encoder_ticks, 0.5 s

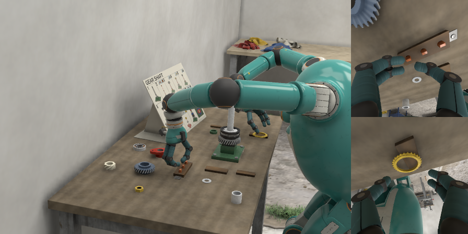R joints 86 81 -76 122 -64 87 -16, 285 -245 53, -57 9 -82, -28 -96 9, 79, tips 0 -49 145, 12 47 146, -12 47 146. L joints 111 68 -99 91 -74 74 -76, 513 261 40, -15 0 -99, -47 -88 7, 18, tips 0 18 130, 12 -17 131, -12 -17 130. Torso joints 410. Camera 60 1807 766, 28 -91 -32, -95 -30 3
3021,2971,1189,3434,1317,3039,1870,79,0,-49,145,12,47,146,-12,47,146,3306,2821,916,3088,1211,2893,1181,18,0,18,130,12,-17,131,-12,-17,130,410

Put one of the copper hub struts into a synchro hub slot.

3021,2971,1189,3434,1317,3039,1870,79,0,-49,145,12,47,146,-12,47,147,3288,2811,914,3077,1202,2876,1179,14,0,15,129,12,-14,130,-12,-15,130,410
